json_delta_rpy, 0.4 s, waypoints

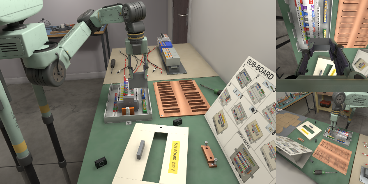R 588 32 168, 0 0 -100, 100 0 0, 43. Base. Camera 587 -812 527, -1 88 -47, 100 -3 -6

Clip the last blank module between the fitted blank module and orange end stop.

{"arm": {"position": {"x": -46.3, "y": -53.3, "z": -25.8}, "rotation": {"roll": -0.4, "pitch": 0.5, "yaw": 0.0}, "grip": 0.28}}
